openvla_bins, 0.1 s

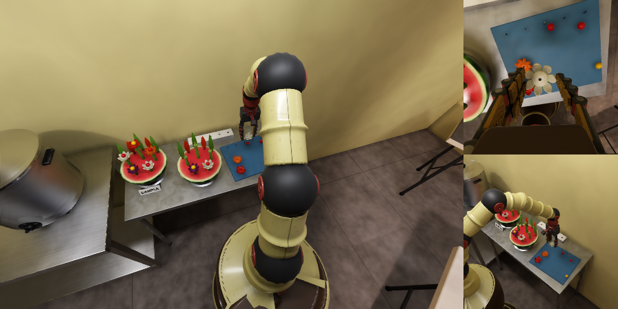R 88 -110 1038, 0 59 81, 98 -14 10, 53. Camera 983, 0 -59 -80

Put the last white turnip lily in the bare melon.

111 128 118 127 127 127 99
